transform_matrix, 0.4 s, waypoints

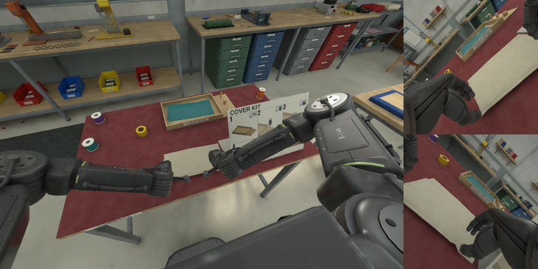R 422 -175 78, 3 0 -100, 100 -6 3, 28, tips 12 19 105, 18 59 105, 3 59 105, -11 60 103, -23 61 92. L 432 19 79, 3 0 -100, -100 6 -3, 27, tips 12 -19 104, 17 -59 105, 3 -59 106, -11 -59 102, -23 -62 92. Base. Head -18 50. Camera 127 -25 678, 61 -20 -77, -31 -95 0
right matrix: 0.055 0.998 0.029 0.422 0.998 -0.055 -0.002 -0.175 0.000 0.029 -1.000 0.078; gripper: 0.028; thumb: 0.012 0.019 0.105; index: 0.018 0.059 0.105; middle: 0.003 0.059 0.105; ring: -0.011 0.060 0.103; little: -0.023 0.061 0.092
left matrix: -0.055 -0.998 0.027 0.432 -0.998 0.055 0.002 0.019 -0.004 -0.027 -1.000 0.079; gripper: 0.027; thumb: 0.012 -0.019 0.104; index: 0.017 -0.059 0.105; middle: 0.003 -0.059 0.106; ring: -0.011 -0.059 0.102; little: -0.023 -0.062 0.092
base: 0.000 0.000 0.000
head: -0.313 0.872

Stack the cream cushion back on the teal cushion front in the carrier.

right matrix: 0.055 0.998 0.036 0.436 0.998 -0.055 -0.004 -0.174 -0.002 0.037 -0.999 0.015; gripper: 0.027
left matrix: -0.063 -0.997 0.036 0.447 -0.998 0.063 0.000 0.012 -0.003 -0.036 -0.999 0.015; gripper: 0.028; ring: -0.011 -0.060 0.102; little: -0.023 -0.061 0.092
head: -0.311 0.873
